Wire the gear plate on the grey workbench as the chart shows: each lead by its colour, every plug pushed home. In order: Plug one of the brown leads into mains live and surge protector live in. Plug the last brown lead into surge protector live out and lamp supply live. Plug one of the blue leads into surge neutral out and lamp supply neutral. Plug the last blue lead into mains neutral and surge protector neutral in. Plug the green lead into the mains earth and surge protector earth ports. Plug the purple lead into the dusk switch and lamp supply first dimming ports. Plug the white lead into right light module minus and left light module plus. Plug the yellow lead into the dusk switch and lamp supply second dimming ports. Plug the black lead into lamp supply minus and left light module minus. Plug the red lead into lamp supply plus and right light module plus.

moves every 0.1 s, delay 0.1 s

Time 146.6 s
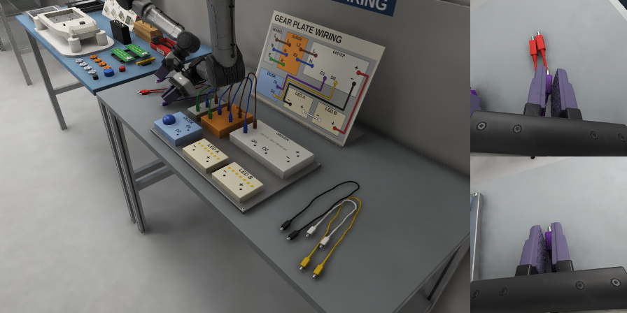C539 R427675556427547451444500583011e488622508 L416668592431569478501531595011e386601643

R497481499511491485500 L485482496508499476500
R498484498514488482500 L484482495507498475500
R500486493517487481500 L487483492506498474500
R503486488518487482500 L490484488506498474500
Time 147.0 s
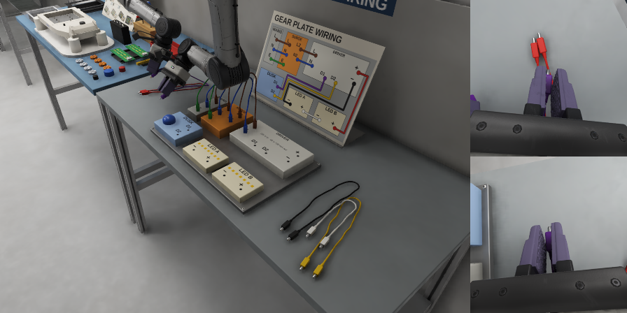C539 R426667556446569452433500574011e491622507 L410661590459590486508518598011e371591647

R508487482519487483500 L494487482505497474500
R512488478520487484500e521498490 L498491478505496473500
R516489472520487485500e525496486 L502494473504496473500
R519489468521487486500e526495482 L505495470503496473500
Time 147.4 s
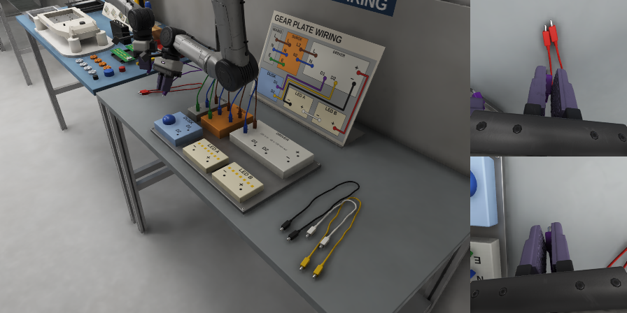C539 R430661548476592469419499559011e498622504 L407655583498600494508506599011e358583645

R521491466522487487500e528494479 L507497468502496474500
R521492466522487488500e529493478 L508497468501496477500
R522492467523488489500e529490477 L512498470500497482500
R521493468524488490500 L515499473500498489500
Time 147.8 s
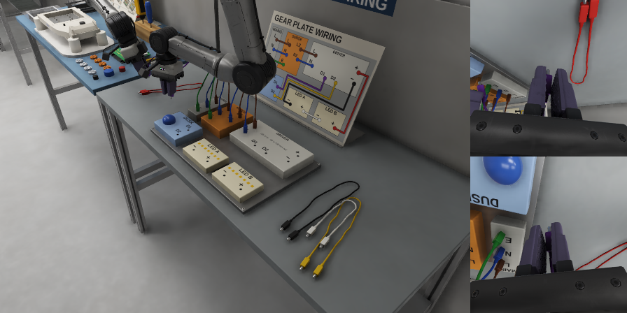C539 R439656534499600500409499542011e511619495 L410653569536593498503501600011e349584634

R520495470523488491500e524487465 L516500476500499495500
R517495474522489493500e518485455 L514500480500500498500
R512495481517491495500e512486458 L510500486
R508497489511494497500e507489469 L507500492
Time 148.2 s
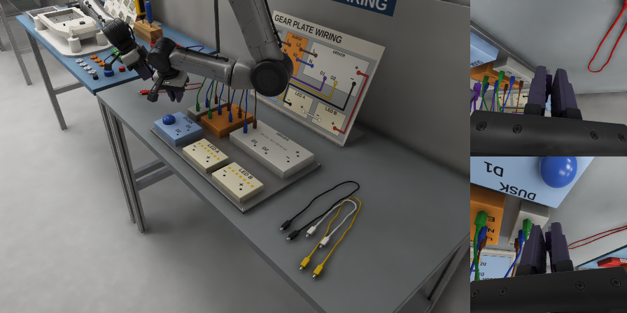C539 R447654521508593535403499524011e521613480 L416653558546589499501501600011e350592624

R504499496506497499500e503494483
Re501498494 L501500500
hold
hold
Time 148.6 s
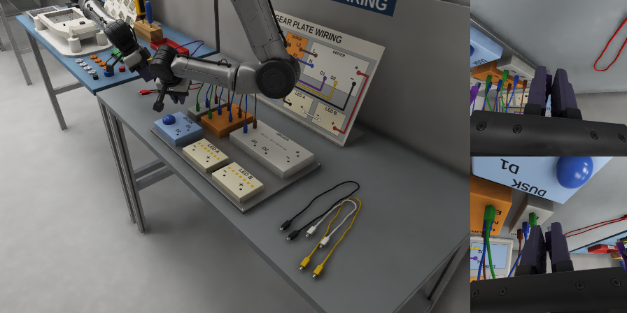C539 R450653518508589545402499518011e524610471 L418653556546589499501501600011e351594622

hold
hold
hold
hold
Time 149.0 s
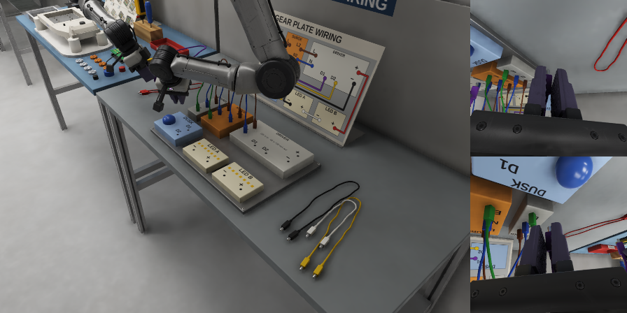C539 R450653518508589545402499518011e523610471 L418653556546589499501501600011e351594622

hold
B500495500
B500484500
B500471500
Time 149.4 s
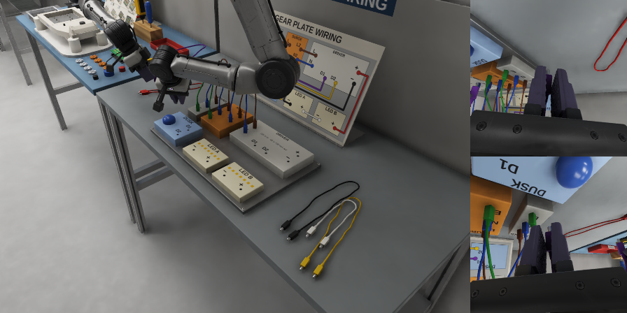C539 R450653518508589545402499518011e524610471 L418653556546589499502501600011e351594621

L502500497500500500500 B500460500
B500450500
B500443500
B500439500
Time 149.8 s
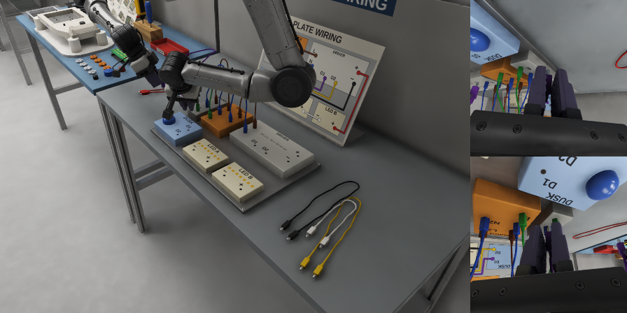C539 R458653507508589545402499518011e534610458 L427653546546589499502501600011e362594609

B500438500
B500440500
L500500500 B500445500
B500452500
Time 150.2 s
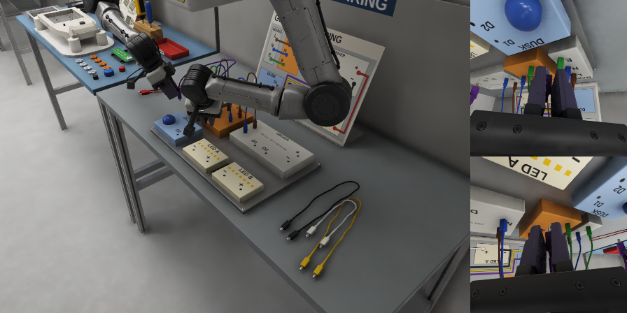C539 R478653483508589545402499518011e551610437 L446653522546589499502501600011e379594587

B500461500
B500472500
B500485500
hold
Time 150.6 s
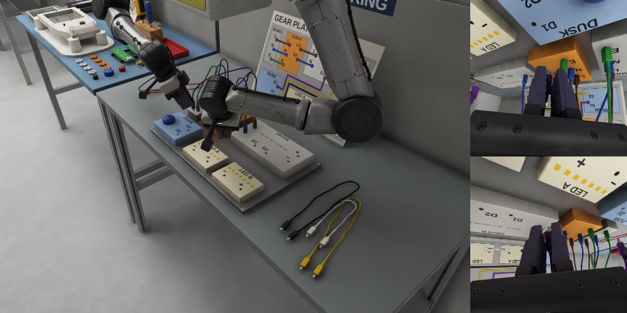C539 R489653469508589545402500518011e563610423 L458653507546589499502501600011e390594573

hold
hold
hold
hold
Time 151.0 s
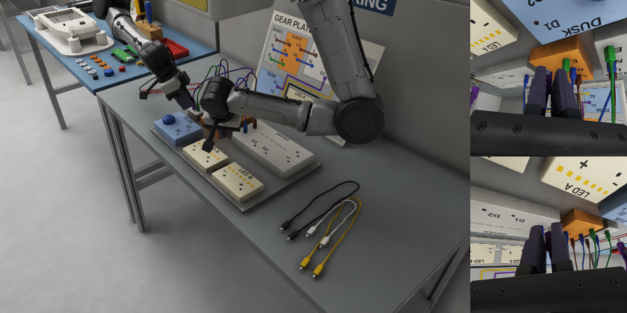C539 R489653469508589545402499518011e563610422 L458653507546589499502501600011e391594573

hold
hold
R502501500e501498496 L499500498500497500500
R505501500500498499500e502496491 L498501496501494500500
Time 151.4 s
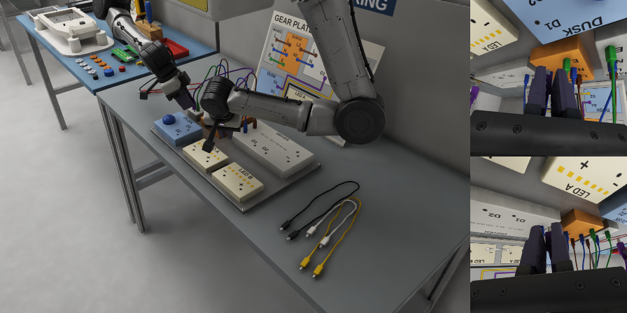C539 R489653469508589545402499518011e563610422 L458653507546589499501501600011e391594573

R509502499500497499500e505493486 L496502492501489500500
R513503498500496500500e509489483 L494503490500485500500
R519504499500495500500e514485483 L494503488500483500500
R522505500500494500500e520483489 L494504488500482500500
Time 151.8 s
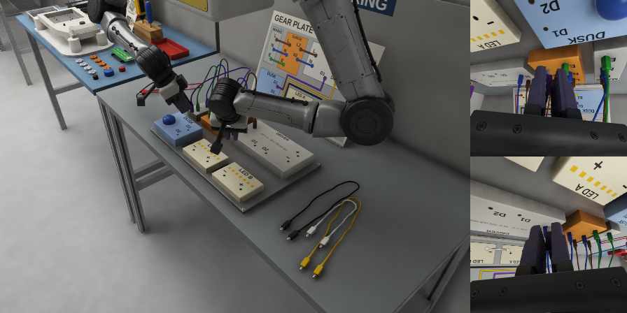C539 R494654468506589545401500513011e566607417 L456654503545589508483500598011e389595566

R523506501500494500500 L494504487500482500500
R522507503500494500500 L493503487500482500500
R519508505500495500500 L493503487500482500500
R517508508500496500500 L494504488500482500500
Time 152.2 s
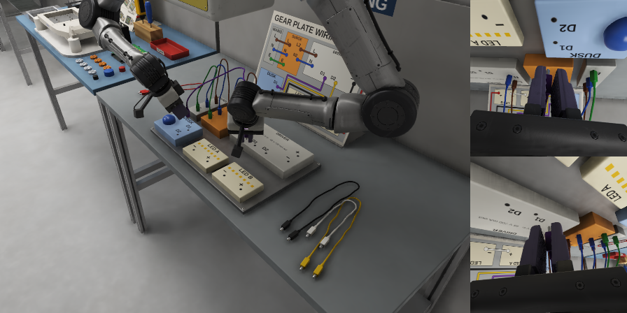C539 R503656469503589545400500505011e574600414 L454655498542589519459500591011e386596553

R512509510 L495504489500482500500
R509509510500499500500 L496504491500483500500e500502477
R505509508 L498507498500486500500e502504486
R503508507 L503510507500490500500
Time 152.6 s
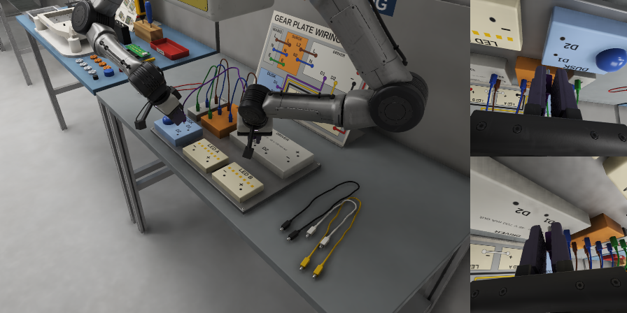C539 R509661473501589546400500501011e579598416 L451657493535589530434500575011e385596541

R501507505 L505513512500495501500
R501505502 L505514512
R500503500 L503511508500500500500
R500502500 L501507503
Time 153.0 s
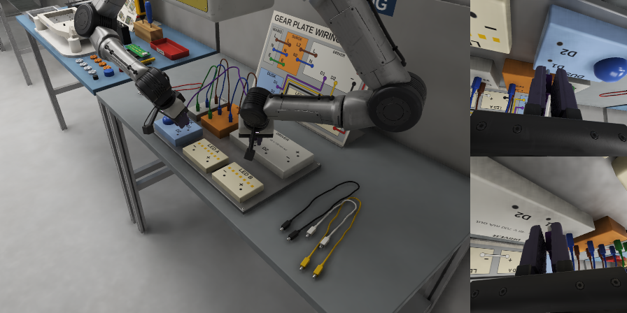C539 R510664475501589546400500501011e579599418 L453663498532589533429500570011e386598541

hold
hold
hold
R500501500e502499504 L500501500
